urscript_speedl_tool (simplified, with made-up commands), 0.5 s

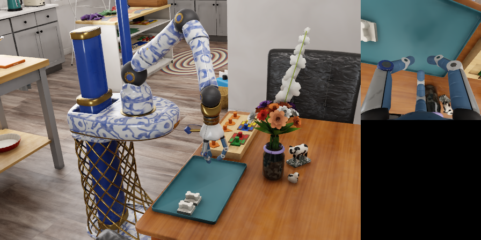R 79 768 1360, 0 100 1, 63 -1 78, 32, tips 0 -24 146, 21 12 146, -21 12 146. Base. Camera 1604, -2 41 91, 100 6 0

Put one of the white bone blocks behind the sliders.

speedl(in_tool([-0.064, -0.259, 0.033, 0.01, -0.01, 0.42]), a=5)
rq_move(199)
set_thumb([0.000, 0.000, 0.000])
set_index([0.000, 0.000, 0.000])
set_middle([0.000, 0.000, 0.000])
set_base([0.000, 0.000, 0.000])
